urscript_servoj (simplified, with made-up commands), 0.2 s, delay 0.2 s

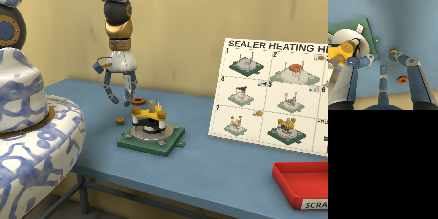R joints 13 26 7 130 -8 24 -48, 404 -44 101, 0 0 -100, 67 75 0, 28, tips 0 -22 147, 19 11 147, -19 11 147. Torso joints 584. Base. Camera -280 -458 404, 85 35 -39, 38 -92 0
servoj([0.2345, 0.4505, 0.1225, 2.2671, -0.1353, 0.4274, -0.8425])
rq_move(205)
set_thumb([0.000, -0.022, 0.147])
set_index([0.019, 0.011, 0.147])
set_middle([-0.019, 0.011, 0.147])
set_torso([0.584])
set_base([0.000, 0.000, 0.0000])

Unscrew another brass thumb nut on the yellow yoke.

servoj([0.3802, 0.2666, 0.0598, 2.3521, -0.0398, 0.5270, -0.8082])
set_thumb([0.000, -0.021, 0.147])
